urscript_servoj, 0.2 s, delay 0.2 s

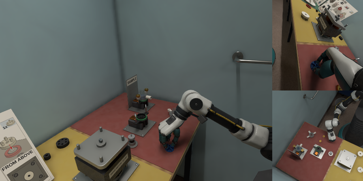R joints 11 29 117 53 -88 -29, 446 -254 19, 0 0 -100, 66 75 0, 5, tips 15 31 124, 16 58 125, 6 44 72, -10 40 64, -21 39 58. Torso joints 285. Base. Camera 232 261 526, 53 -75 -40, -83 -55 -7
servoj([0.1855, 0.4993, 2.0481, 0.9187, -1.5297, -0.5135])
rq_move(243)
set_thumb([0.015, 0.031, 0.124])
set_index([0.016, 0.058, 0.125])
set_middle([0.006, 0.044, 0.072])
set_ring([-0.010, 0.040, 0.064])
set_little([-0.021, 0.039, 0.058])
set_torso([0.285])
set_base([0.000, 0.000, 0.0000])

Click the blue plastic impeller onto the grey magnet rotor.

rq_move(255)
set_thumb([0.017, 0.047, 0.119])
set_index([0.018, 0.042, 0.119])
set_middle([0.006, 0.044, 0.068])
set_ring([-0.010, 0.040, 0.060])
set_little([-0.020, 0.039, 0.055])
set_base([0.000, 0.000, -0.0004])
